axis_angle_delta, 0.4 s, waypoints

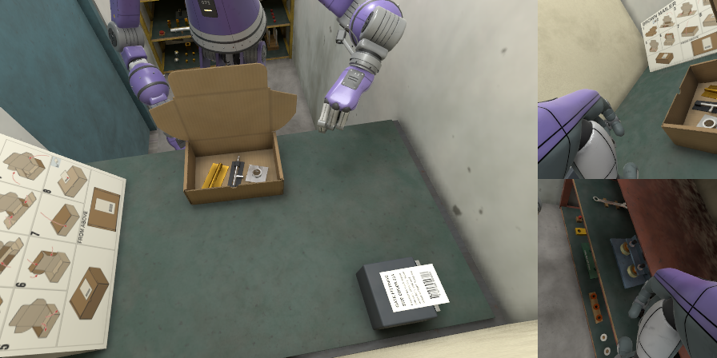R 309 -102 630, 0 -33 -94, 50 82 -29, 16, tips 17 25 106, 17 69 108, 6 44 74, -10 40 66. L 417 417 1046, 23 -9 -97, -90 36 -25, 23, tips 16 -20 107, 16 -74 107, 7 -44 74, -10 -41 66. Base. Camera 888 397 1557, -51 -14 -85, -22 97 -3

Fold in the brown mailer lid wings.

right position: 0.1 0.0 0.0; gripper: 1.6; thumb: 0.0 0.0 0.0; index: -0.1 0.0 0.0; middle: 0.0 0.0 0.0; ring: 0.0 0.0 0.0
left position: 0.1 0.1 0.0; rotation: 0.30 0.90 0.31 0.1; gripper: 2.4; thumb: 0.0 0.0 0.0; index: 0.0 0.0 0.0; middle: 0.0 0.0 -0.1; ring: 0.0 0.0 0.0
base: -3.1 -4.4 5.1
